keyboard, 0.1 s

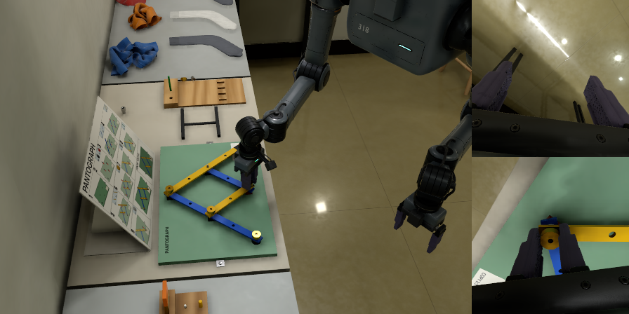R 37 1160 1153, 0 100 1, -58 1 -82, 24. L 474 1092 882, 0 100 0, 65 0 -76, 94. Base. Camera 1220, 0 67 74, 100 0 0

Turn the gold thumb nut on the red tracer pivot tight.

R> a1 e11 x24
